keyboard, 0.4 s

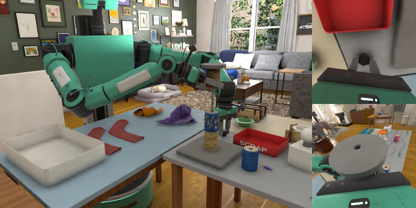R 229 169 886, 92 38 -3, -3 0 -100, 52. L 309 435 1057, 0 100 1, -88 0 -47, 30. Base. Camera 1098, -1 26 97, 100 3 0

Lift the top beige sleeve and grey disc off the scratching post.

R> r17 x10 L> d1 x10
